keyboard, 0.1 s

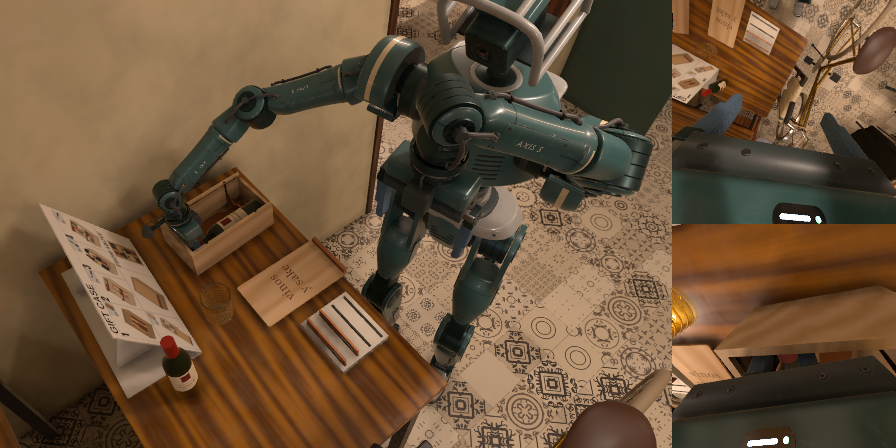R -334 1234 857, 18 98 -9, -68 19 71, 27. L 137 604 467, 0 100 0, 82 0 -57, 110. Base. Camera 2025, 3 79 61, 100 -4 0

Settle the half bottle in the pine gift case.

R> d1 r1 i2 j2 x27
